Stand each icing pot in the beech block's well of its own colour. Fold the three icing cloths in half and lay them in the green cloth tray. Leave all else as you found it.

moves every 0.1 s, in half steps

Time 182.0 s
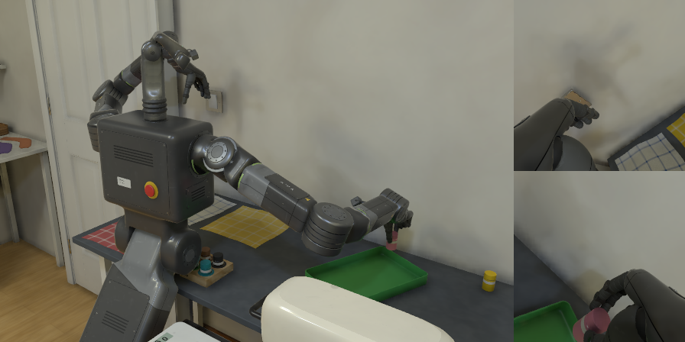C520 R601681595510597522539476589025t515526624i524564625m506567625r490542556l478541551e538630504 L446598699500600500437500422096t515512623i521394624m504394625r487393622l472396602e369596697

R447496523500464500500
R447498523500464500500
R447496523500464500500
R447496523501464502500
R448496522501464502500
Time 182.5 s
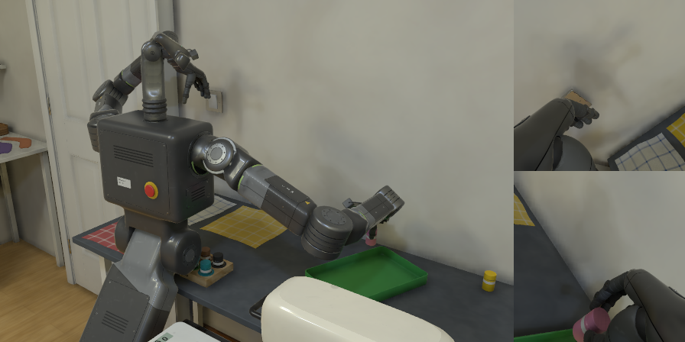C520 R586680601502597525507475597025t515526624i524564625m506567625r490542556l478541551e538633505 L446597699500600500437500422096t515512623i521394624m504394625r487393622l472396602e369596697

R448496522500464500500
R459498516500474500500
R478498510500488500500
hold
hold
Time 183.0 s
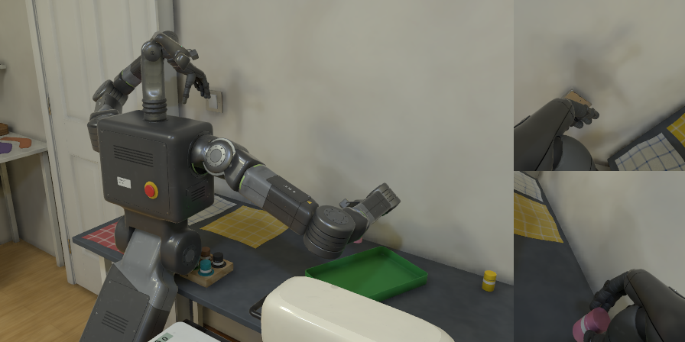C520 R578680604497597525489475596025t515526624i524564625m506567625r490542556l478541551e540633507 L446597699500600500437500422096t515512623i521394624m504394625r487393622l472396602e369596697

R500496500500500500500
R487496507500492500500e506492504
R467496516500478500500t502517495r500501500e512488509
R450498522500468500500
R443498524500464500500
